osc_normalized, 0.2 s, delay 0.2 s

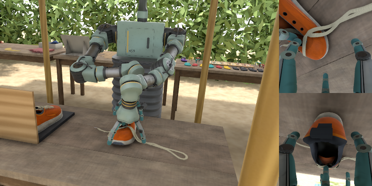R 426 -7 56, 20 -10 -97, 51 86 2, 142, tips 0 -82 146, 71 41 147, -68 41 148. L 598 20 56, -19 -10 -98, 17 98 -13, 142, tips 0 82 147, 69 -38 148, -71 -41 147. Base. Camera 1448 171 535, -94 -11 -32, -13 99 5

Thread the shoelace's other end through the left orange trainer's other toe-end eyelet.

[-0.008, 0.021, 0.084, 0.006, 0.010, 0.005, -1.00, 0.000, 0.000, 0.000, 0.000, 0.000, 0.000, -0.011, 0.002, -0.006, -0.011, 0.020, 0.084, 0.000, 0.000, 0.000, -1.00, 0.000, 0.000, 0.000, 0.003, -0.010, 0.001, 0.000, 0.000, 0.000, 0.000, 0.000, 0.000]
